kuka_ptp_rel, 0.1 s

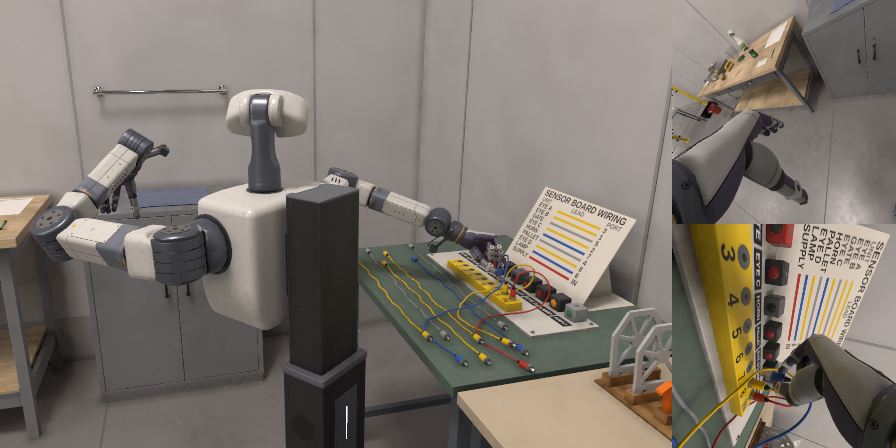R joints 85 58 112 102 -69 -10 -84, -236 -676 95, -77 31 -56, -37 -93 0, 2, tips 16 35 124, 16 59 125, 7 45 63, -10 43 56, -22 42 51. L joints 87 11 -61 89 49 -104 62, 600 -9 279, 0 0 -100, -100 0 0, 96, tips 15 12 123, 21 -106 124, 4 -106 125, -13 -107 122, -28 -104 102. Torso joints 682. Base. Camera -799 889 710, 57 -77 -29, -80 -59 0

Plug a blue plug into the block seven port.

R: PTP_REL {A1 -0.11, A2 0.05, A3 0.15, A4 -0.08, A5 0.10, A6 0.04, A7 -0.06}
R: GRIP(0.0)
R: SET_thumb({thumb_x -0.5, thumb_y -3.5, thumb_z 1.0})
R: SET_index({index_x -0.5, index_y 3.5, index_z 1.5})
